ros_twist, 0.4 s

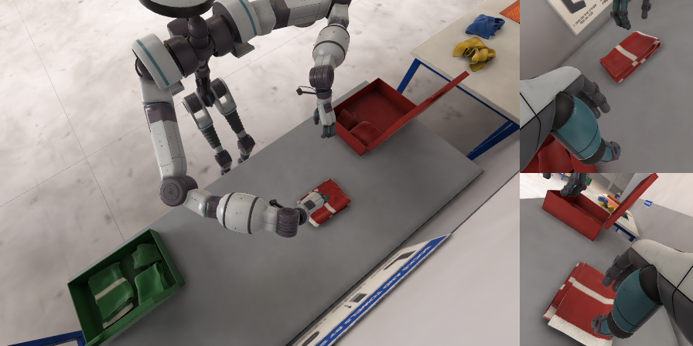R 786 17 934, 0 25 -97, 2 97 25, 55, tips 21 20 153, 30 96 155, 6 96 155. L 529 290 990, -10 4 -99, -97 22 10, 55, tips 21 -20 153, 30 -96 154, 6 -96 154. Base. Camera 954 -305 1988, -38 20 -90, 60 80 -7

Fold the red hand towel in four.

right_twist: {linear: {x: -0.001, y: -0.018, z: -0.053}, angular: {x: 0.08, y: 0.00, z: 0.00}}
right_gripper: {position: 0.056}
right_thumb: {thumb_x: 0.000, thumb_y: 0.000, thumb_z: 0.000}
right_index: {index_x: 0.000, index_y: 0.000, index_z: 0.000}
right_middle: {middle_x: 0.000, middle_y: 0.000, middle_z: 0.000}
left_twist: {linear: {x: 0.000, y: 0.000, z: 0.000}, angular: {x: 0.00, y: 0.00, z: 0.00}}
left_gripper: {position: 0.056}
left_thumb: {thumb_x: 0.000, thumb_y: 0.000, thumb_z: 0.000}
left_index: {index_x: 0.000, index_y: 0.000, index_z: 0.000}
left_middle: {middle_x: 0.000, middle_y: 0.000, middle_z: 0.000}
cmd_vel: {linear: {x: 0.000, y: 0.000}, angular: {z: 0.000}}
